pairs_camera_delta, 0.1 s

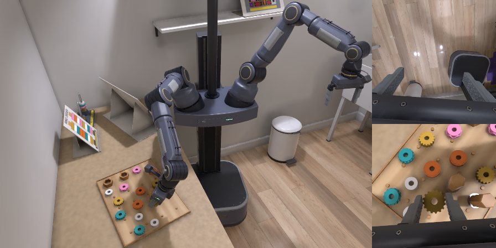R -130 307 1068, -42 64 64, 32 -55 77, 42. L 676 -99 1150, 5 82 57, -100 9 -4, 110. Base. Camera 1730, -5 -82 -57

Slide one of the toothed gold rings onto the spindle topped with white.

R: position x=-19 y=-47 z=+0 rotation rx=+0.1 ry=+0.8 rz=+0.6 grip=-9 | L: position x=+0 y=+0 z=+0 rotation rx=-0.1 ry=+0.0 rz=+0.0
